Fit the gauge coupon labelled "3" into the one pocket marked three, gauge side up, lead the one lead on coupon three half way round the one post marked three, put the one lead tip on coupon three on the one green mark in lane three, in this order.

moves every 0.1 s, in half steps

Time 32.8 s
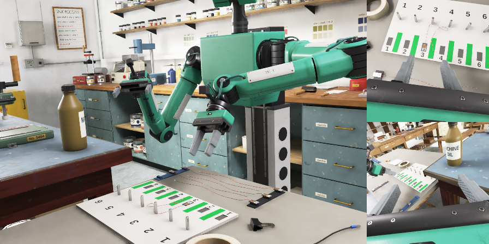C511 R447534583495516401400504506110e466595697 L505569489456571445432513572050e619512505

hold
L502498501
hold
hold
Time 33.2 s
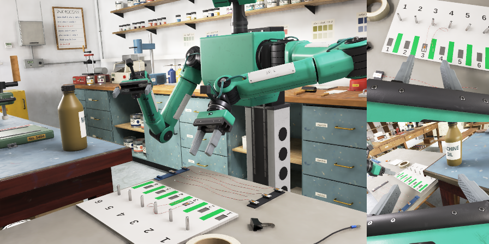C511 R447534583495516401400504506110e466595697 L505569489456571445432513572050e619512505

hold
hold
hold
hold
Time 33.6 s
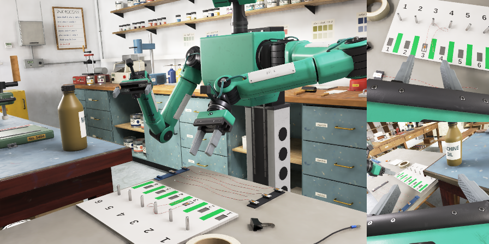C511 R447534583495516401400504506110e466595697 L505569489456571445432513572050e619512505

hold
hold
hold
